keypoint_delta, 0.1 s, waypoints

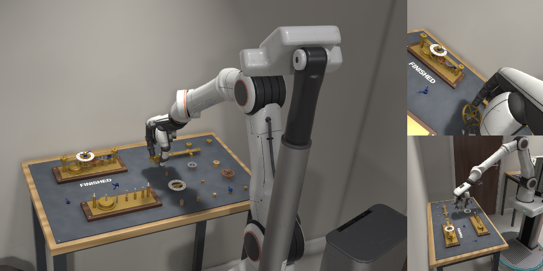R -76 967 1557, -1 100 0, -53 -1 85, 27, tips 22 34 176, 22 100 178, 9 64 89, -14 61 80, -31 59 72. Base. Camera 1067, 4 49 87, 100 -8 0

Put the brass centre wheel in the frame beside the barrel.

R452486437491501513510501487t500507499i500494499m500499501r500500500l501500500 B500500500
